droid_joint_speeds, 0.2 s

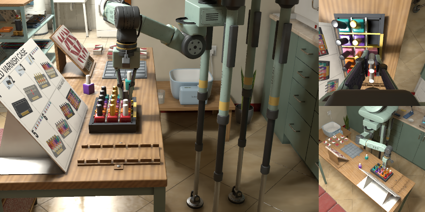R joints -6 115 -86 84 -68 97 12, 573 420 93, 4 -2 -100, -98 17 -4, 15. Torso joints 573. Base. Camera 737 1594 562, -21 -89 -40, -97 23 1

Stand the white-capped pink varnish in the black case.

[0.01, -0.05, -0.04, 0.07, -0.04, -0.06, 0.03, 0.94, 0.000, 0.000, 0.000, 0.00]
